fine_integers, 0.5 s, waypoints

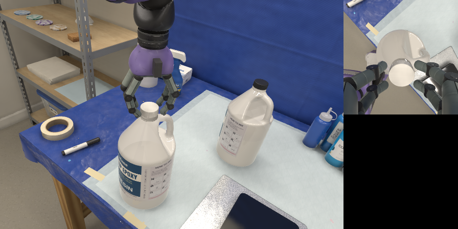R 356 -258 314, 0 -1 -100, 14 -99 1, 43, tips 18 -29 147, 18 30 146, -18 29 147, -18 -30 146. Camera -98 -203 634, 78 -19 -59, -16 -98 11
35631,-25807,31380,31274,2268,-40,4279,1827,-2906,14652,1842,2973,14626,-1842,2945,14656,-1842,-2963,14624

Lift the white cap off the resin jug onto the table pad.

35745,-25923,31362,31322,1788,-55,4158,1825,-2745,14650,1842,2947,14623,-1842,2778,14652,-1842,-2850,14623
